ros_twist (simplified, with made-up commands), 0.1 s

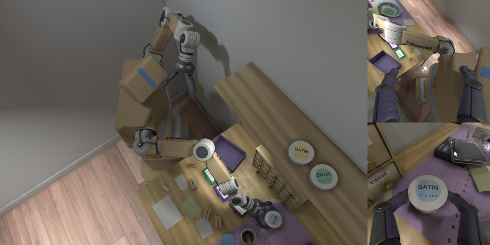R 641 -577 39, 73 -36 -58, -44 -90 2, 65, tips 0 -44 146, 0 38 146. L 236 -86 464, -30 -64 -71, -94 6 34, 126, tips 0 75 146, 0 -74 147. Camera 446 -732 1518, -16 42 -89, 99 3 -16

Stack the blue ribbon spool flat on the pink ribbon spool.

right_twist: {linear: {x: 0.000, y: 0.000, z: 0.000}, angular: {x: 0.00, y: 0.00, z: 0.00}}
right_gripper: {position: 0.050}
right_thumb: {thumb_x: 0.000, thumb_y: 0.000, thumb_z: 0.000}
right_index: {index_x: 0.000, index_y: 0.000, index_z: 0.000}
left_twist: {linear: {x: 0.000, y: 0.000, z: 0.000}, angular: {x: 0.00, y: 0.00, z: 0.00}}
left_gripper: {position: 0.126}
left_thumb: {thumb_x: 0.000, thumb_y: 0.000, thumb_z: 0.000}
left_index: {index_x: 0.000, index_y: 0.000, index_z: 0.000}
